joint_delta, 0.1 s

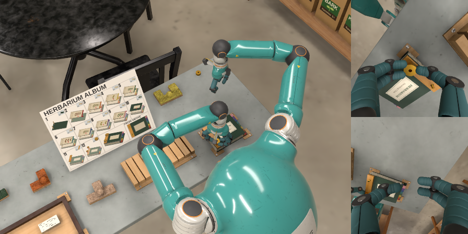R joints 90 88 -54 112 -80 96 -57, 454 -319 153, -1 -1 -100, 24 -97 0, 30, tips 0 -24 129, 12 23 130, -12 23 130. L joints 108 10 -73 97 -96 92 139, 302 -155 48, -4 0 -100, 88 48 -3, 16, tips 0 20 130, 12 -13 130, -12 -14 130. Torso joints 411. Base. Camera -264 577 1620, 42 -37 -83, -69 -72 -3

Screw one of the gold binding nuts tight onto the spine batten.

R500500500500500500500501t500500499i500499500m500499500 L511499491498507495243485t500493497i500505497m500507496
